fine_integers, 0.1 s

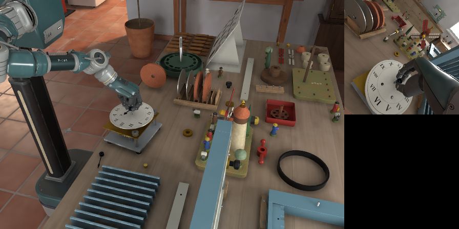R 494 -167 947, 0 0 -100, 98 18 0, 8, tips 15 33 124, 24 57 125, 6 57 125, -10 43 56, -22 42 51. Base. Camera 888 -1003 1622, -21 76 -62, 97 25 -2
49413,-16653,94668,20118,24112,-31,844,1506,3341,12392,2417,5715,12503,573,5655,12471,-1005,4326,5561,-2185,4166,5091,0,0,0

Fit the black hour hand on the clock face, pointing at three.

49432,-16694,93616,20107,24115,-6,0,1624,4371,12122,2289,5265,12322,638,5292,12326,-1036,4269,5574,-2117,4083,5183,-11,-2,5
